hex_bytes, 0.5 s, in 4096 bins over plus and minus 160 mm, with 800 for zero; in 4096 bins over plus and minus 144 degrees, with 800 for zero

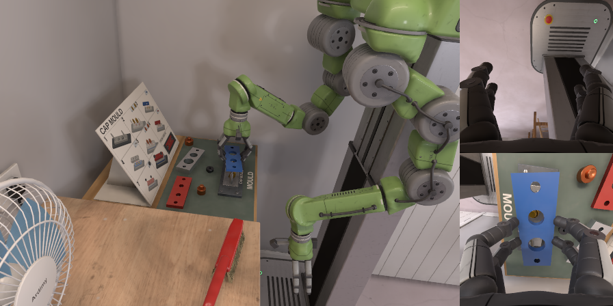R 71 608 958, -1 100 -1, -100 -1 -6, 49, tips 18 -32 146, 18 33 146, -18 33 146, -18 -33 146. L 301 824 654, 17 99 -1, 5 0 100, 126, tips 18 74 147, 18 -74 147, -18 -74 147, -18 74 147. Base. Camera 1520, 5 53 85, 100 -10 0

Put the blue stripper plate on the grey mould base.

7737D484680280084FB9F800800800800800800800800800800800800800800800800800800000800800800800800800800800800800800800800800800
